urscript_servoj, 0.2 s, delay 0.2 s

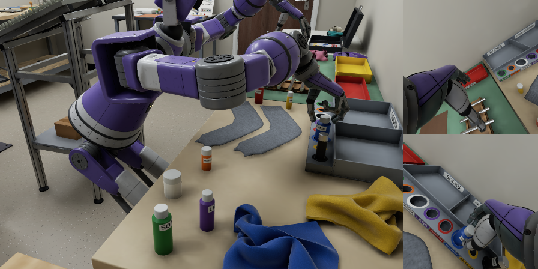R joints 132 38 -89 108 -120 77 -112, 585 -74 91, 6 -1 -100, 99 11 6, 40, tips 15 19 124, 24 74 125, 7 74 125, -10 40 66. L joints 119 77 -44 114 84 -97 33, 466 348 226, 0 0 -100, -100 0 0, 96, tips 15 12 123, 21 -106 124, 4 -106 125, -12 -107 122. Torso joints 302. Base. Camera 473 -967 455, -23 86 -45, 97 26 0
servoj([2.2964, 0.6563, -1.5603, 1.8885, -2.0988, 1.3423, -1.9618]) # right
rq_move(150) # right
set_thumb([0.015, 0.019, 0.124]) # right
set_index([0.024, 0.074, 0.125]) # right
set_middle([0.007, 0.074, 0.125]) # right
set_ring([-0.010, 0.040, 0.066]) # right
servoj([2.0683, 1.3499, -0.7609, 1.9882, 1.4634, -1.6983, 0.5688]) # left
rq_move(0) # left
set_thumb([0.015, 0.012, 0.123]) # left
set_index([0.021, -0.106, 0.124]) # left
set_middle([0.004, -0.106, 0.125]) # left
set_ring([-0.012, -0.107, 0.122]) # left
set_torso([0.302])
set_base([0.000, 0.000, 0.0000])

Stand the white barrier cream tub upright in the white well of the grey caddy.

servoj([2.3618, 0.6495, -1.5127, 1.8653, -2.0140, 1.3953, -2.0073]) # right
rq_move(95) # right
set_thumb([0.015, 0.009, 0.124]) # right
set_index([0.024, 0.083, 0.125]) # right
set_middle([0.007, 0.085, 0.125]) # right
set_ring([-0.010, 0.040, 0.065]) # right
set_base([0.000, 0.000, -0.0001])
